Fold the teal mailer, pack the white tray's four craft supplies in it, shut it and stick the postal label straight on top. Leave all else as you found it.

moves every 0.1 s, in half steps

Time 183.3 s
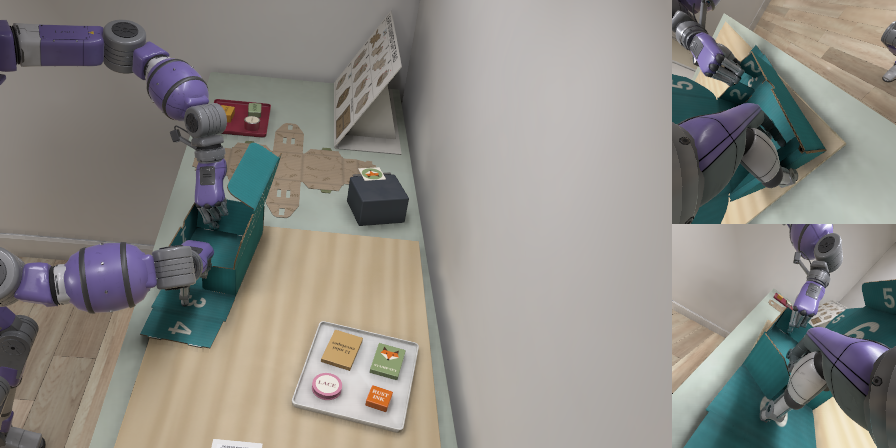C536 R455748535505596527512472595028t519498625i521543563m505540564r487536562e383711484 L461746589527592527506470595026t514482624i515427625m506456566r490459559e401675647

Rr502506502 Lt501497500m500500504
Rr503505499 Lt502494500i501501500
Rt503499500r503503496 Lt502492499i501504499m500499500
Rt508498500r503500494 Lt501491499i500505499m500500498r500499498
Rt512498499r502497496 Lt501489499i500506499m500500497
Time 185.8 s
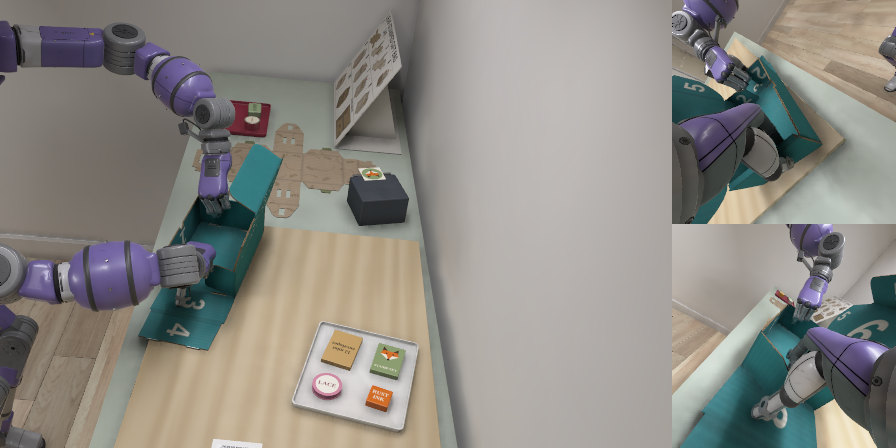C536 R456749534502597525513475596030t530496625i521542563m505540564r490538559e384710485 L462744591524596514512482598000t515465622i517446622m506454561r490457555e399678650

L502490501462508513500t503487495m500500499r500499499e493528510
L502492501462508515500t503485495i501503499m500501501
R498516499 L503494503462508513500t503482494i501507497r500500501
R497506501 L503500505463506512500t503479492i501509496
R496498501 L503502505464506510500t503476490i501510495
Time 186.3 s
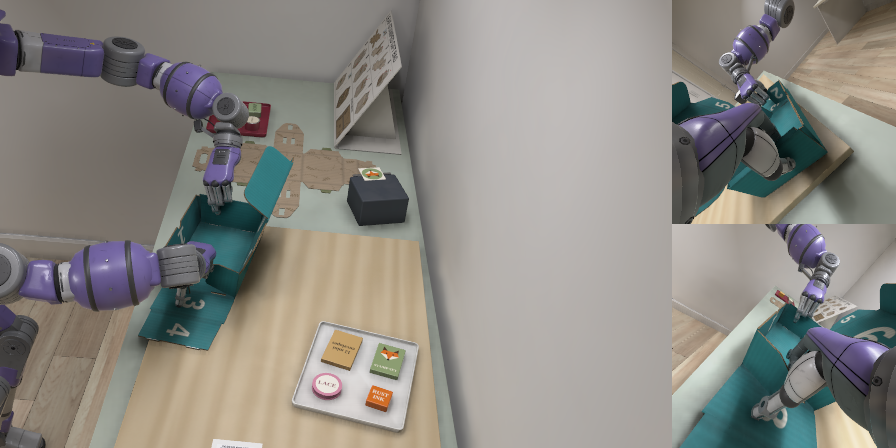C536 R456749534502597525513475596030t531496625i521542563m505540564r490538559e384710485 L462742591513597481519516597002t516466623i517445623m506453562r490456555e397686651

R496494501t504501500 L501510503475504507500i501509496
Rt504501499 L500514500t502473489i502512496
Rt504501499 L500518500
L501524503
L501528503i503514495m500502501
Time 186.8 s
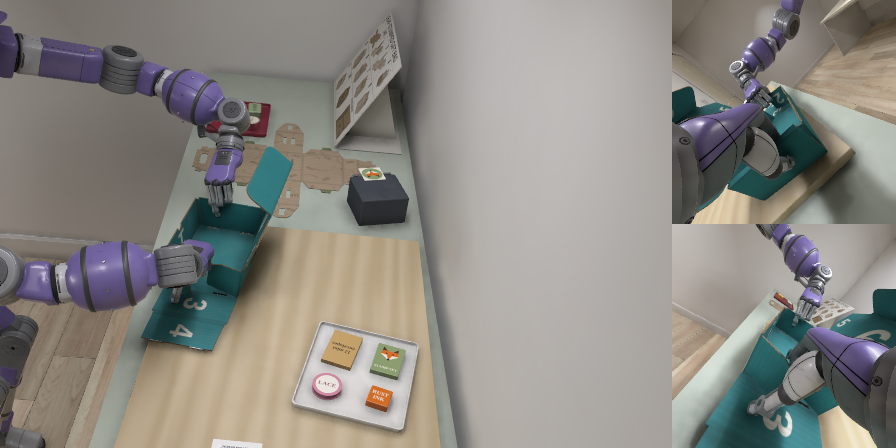C536 R455747535502596526513474596029t537498624i521542563m505540564r490538559e383710484 L462744591512596473520524595000t517464623i517445623m506453561r490456555e397690649

L499534502
R504504499 Lt501478491i502517492
L499534502
hold
hold
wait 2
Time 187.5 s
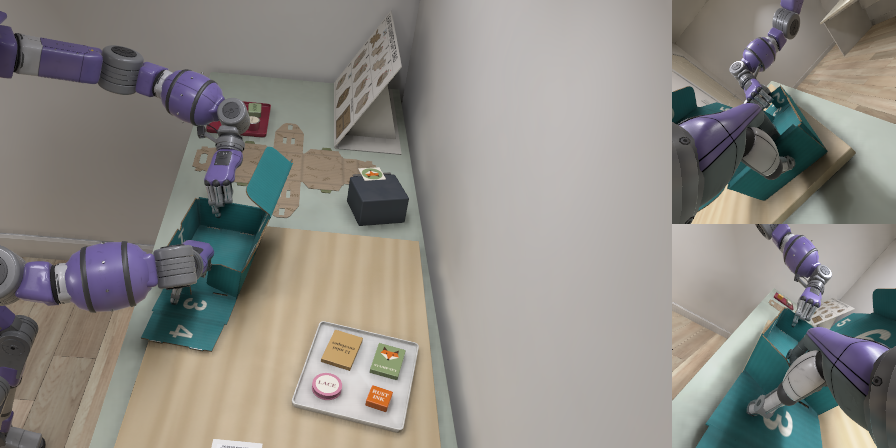C536 R455748534502596526513473595029t537497624i521542563m505540564r490538559e383710484 L462744591512595473520524595000t517465623i517446623m506453561r490456555e397691649

R508502500
hold
hold
Rt501500500
hold
Lt501478492i503515493
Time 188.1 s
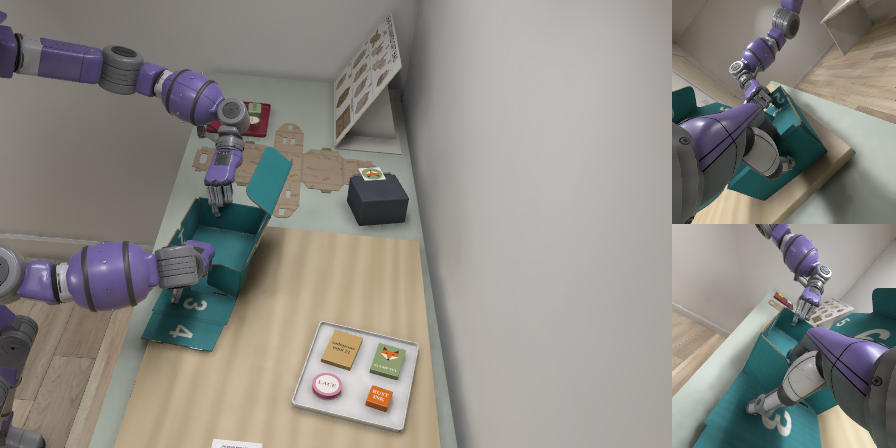C536 R455748534502596526513473596029t538497624i521542563m505540564r490538559e384710485 L462744591512596473520524595000t517465623i517446623m506453561r490456555e397691649

L501540503t501480493i502513494
L501546503t500481493i501512494
Lt500482494i500511495
R506504500t502500500 L501546503t500483494i502510496
Rt503500499
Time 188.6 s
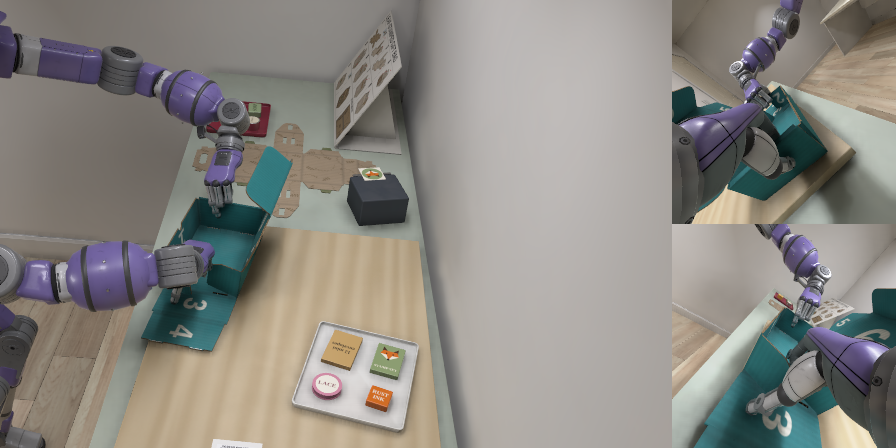C536 R455748534502596526513473596029t539497624i521542563m505540564r490538559e384710485 L462744591513595473520524595001t517465623i517446623m506453561r490456555e397691648

Lt500484494i501509496
Rt502500500 Lt500484495i501509496
Rt501500500 L501548503
L501552503
Rt502500499
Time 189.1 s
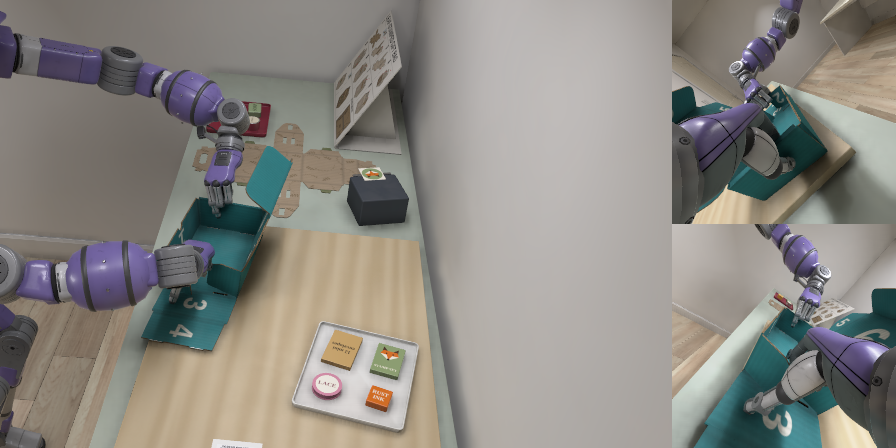C536 R455747534502596526513473596029t541497623i521542563m505540564r490538559e384710485 L462744591513595473520524595001t517465624i517446623m506453561r490456555e397691648

Rt503500499
Rt504500499
hold
R506502500 Lt500485495i501507497
R506494500 L501546503t500487496i501506498
R506482500 L499538502t500488497i501505499
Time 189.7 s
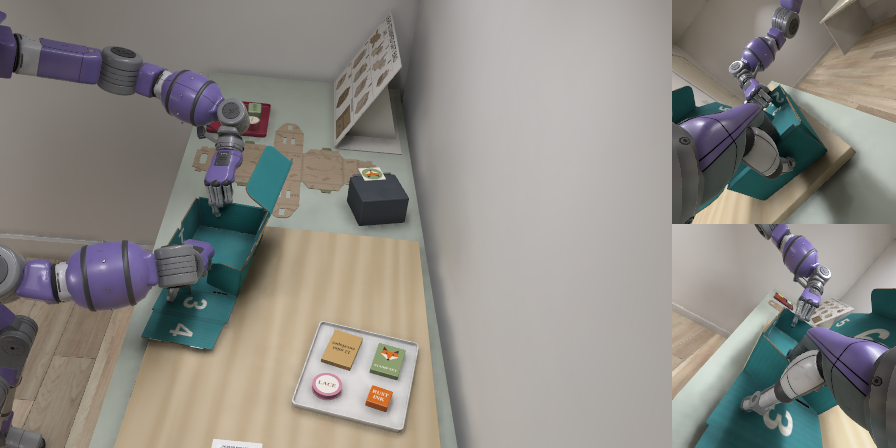C536 R455747534502596526513473596029t546497622i521542563m505540564r490538559e384710485 L462744591513595473520524595001t517465623i517446623m506453561r490456555e397691648

R516474497 L499530502t500489497i501504498
R527470494 L499522502t499490497i500504498
R541478490502502507500 L500518500i500503498
R547490490502504513500 L500514500t499491498e501498498
R536508492502504513500 Lt500491498i501503499
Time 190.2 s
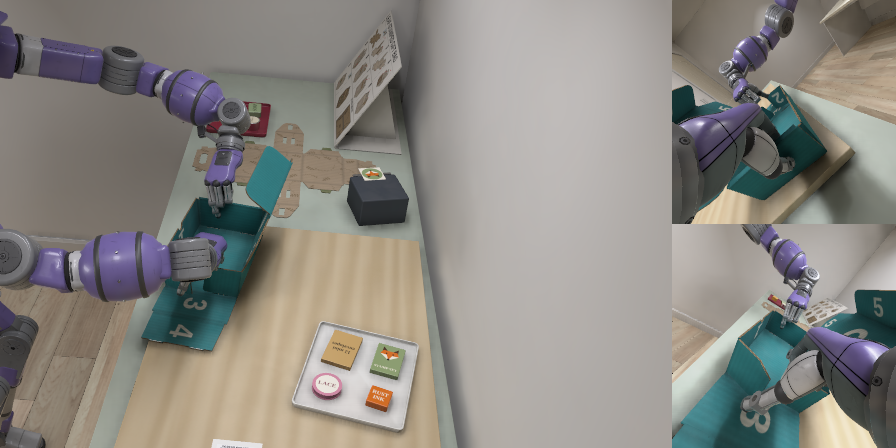C536 R461741533500596527515473595029t546497622i521542563m505540564r490538559e391703490 L462744591512596474520524595001t516465624i516444623m506454562r490456555e397690649

R518522497
R503526499499500502500
R498522499 L500514500i500504499
R496516501m501500499 Lt500492498
R493514502
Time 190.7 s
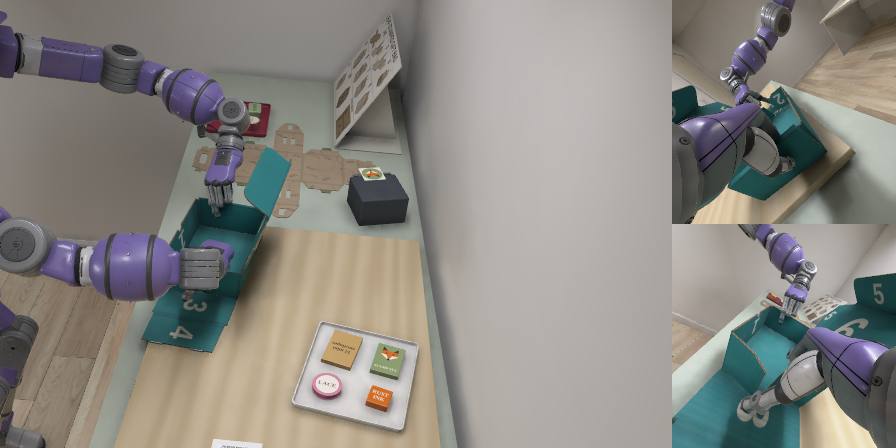C536 R463745532496596528517473595029t546497622i521542563m505541563r490538559e393702493 L462744591512596474520524595001t516465624i516444624m506454563r490456555e397690649

R491516501
R489516501r500499500
R492514500r501499500
hold
Rr501499501
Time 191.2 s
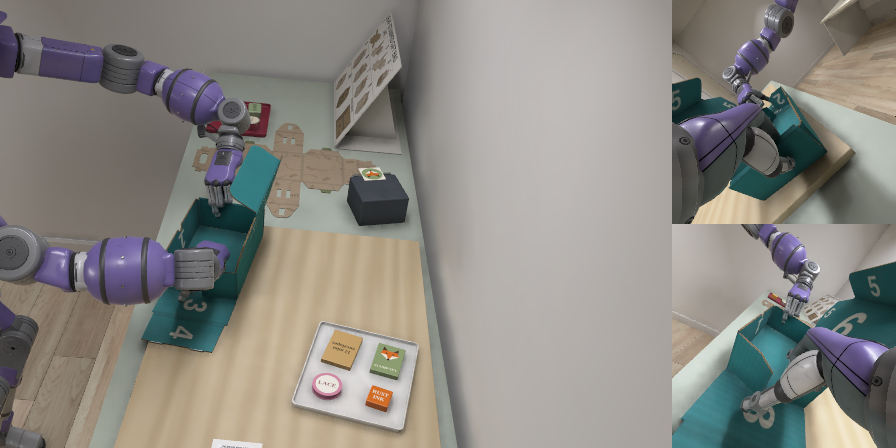C536 R462746533497596528517473595029t546497622i521542563m506540563r491537558e391704491 L462744591512596474520524595001t516465624i516444624m506454563r490456555e397690649

Rr500500501
Rr499500502 Lt500491497i501505498r500501500
Rr499501502 L499520502t501485495i502511496m500501500r500501501
Rr499501501 L500526500t501482493i502513494
L500534500i502512495
L500540500
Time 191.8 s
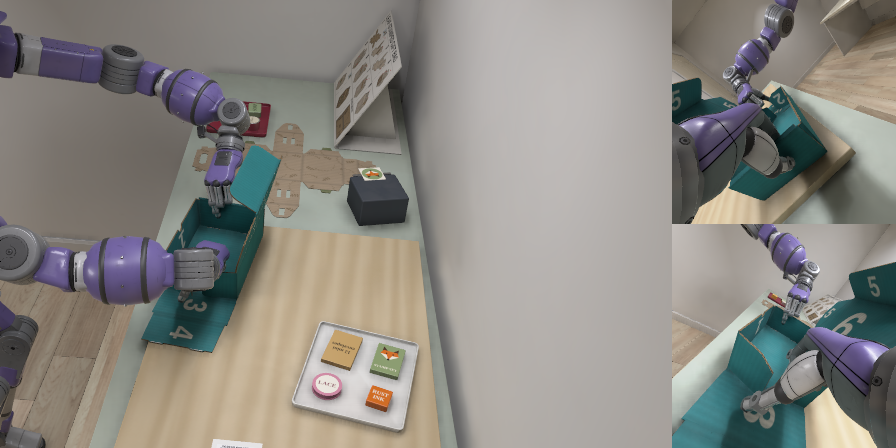C536 R461746533497596528517473595029t546497622i521542563m506540563r490538559e391704491 L462744591512596473520524595000t516465624i516445623m506453562r490457556e397690649

L500540500r500500499
hold
hold
L500528500t500489497i501507498m500501501
L500514500t500498500i500501500m500500501
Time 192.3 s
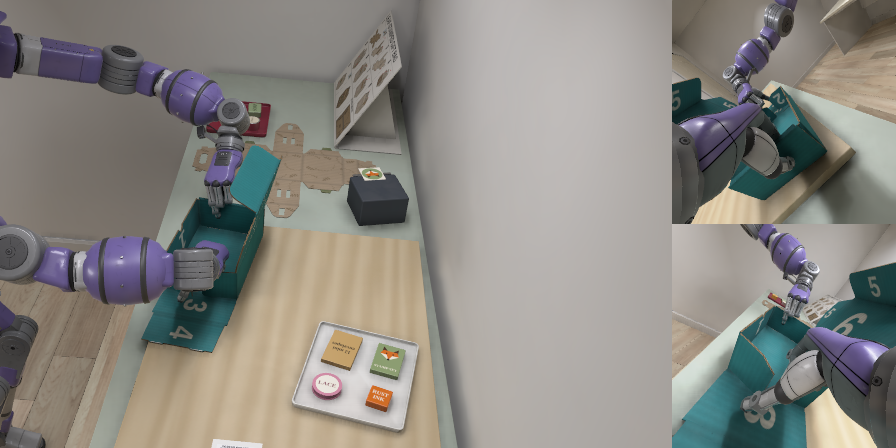C536 R461746533497596528517473595029t546497622i521542563m506540563r489538559e391704491 L462744591512596473520524595001t516465624i517445624m506453562r490457555e397690649

L500504500t500501500i500499500r500500501
L501494498501500503500t500502500
L501488496509496499500t500502500i500499500
L504486495518494497500t500502500i500498500
L503490499524494497500t500508500i499490501m500502503r500501503
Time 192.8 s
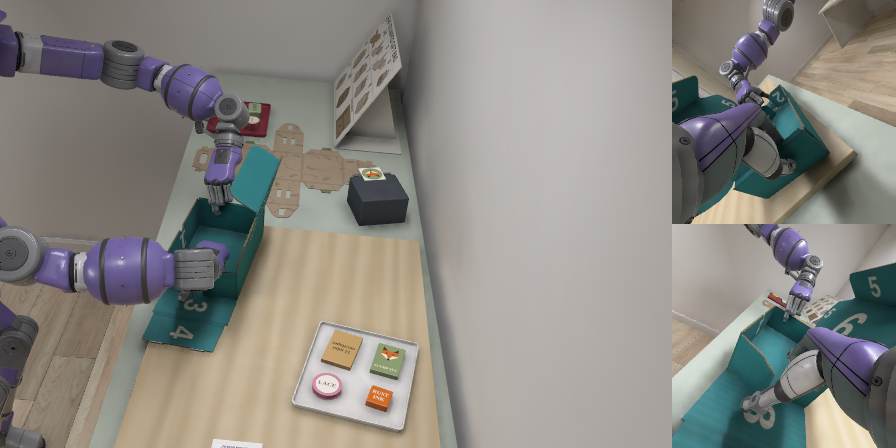C536 R462746533497596528516473595029t546497622i521542563m506540563r489538559e390704491 L462742590513597482517516597006t516469624i517442624m506453563r490457556e397688650

R500508500 L501496503528496496500t499512500i499485501m500503507r500501505e506462502
R500498500 L503498505528496496500i499487501m500501505r500501505
R498484499499500502500 L502502507524496497500t499506500m500502505r500501505
R490470497499500496500 L499510502515498498500m500501505r500501505
R482464497500500492500 L499518497i500498500
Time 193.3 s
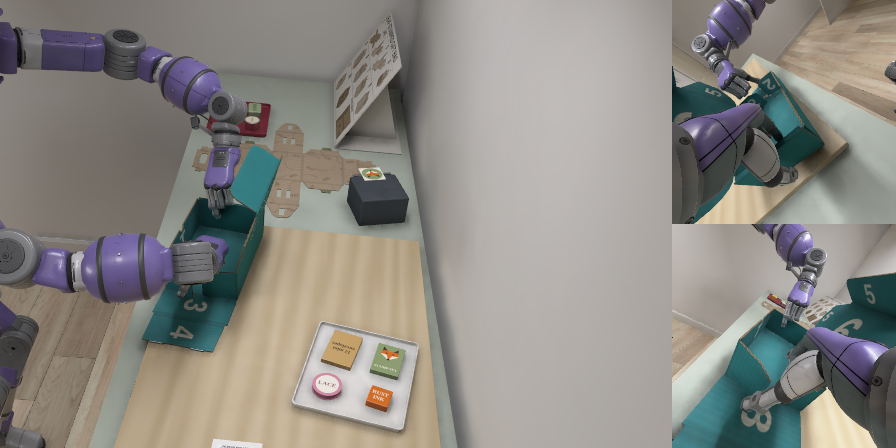C536 R461742533498596528516473595029t546497622i521542563m506540563r489538559e390704489 L463742592516599501515497599023t515480624i515427625m506457571r490459564e399681650

R480476511500500494500e478510468 L496522492m500500503
R487490527e492506487 L498526493
R507500538
R525500541 L498522499m500499504
R529500542 Lm499499506
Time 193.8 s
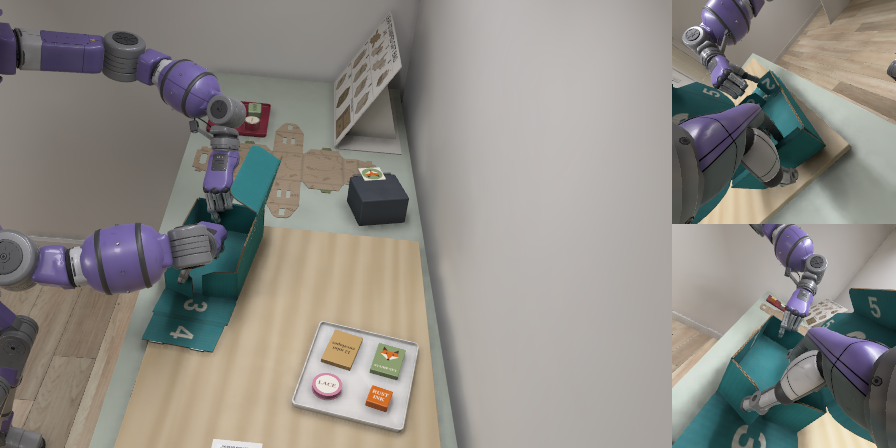C536 R461739540500596528516473595029t546497622i521542563m506540563r489538559e389705488 L463743591517599500515497599024t515481624i515426625m507458568r490459566e399682649

R522502543 Lm499499507
R513502540501500498500 Lm500499508
R506500533 Lm500498509
R503500509 Lm500498510
R501502484t501500500 Lm500498511
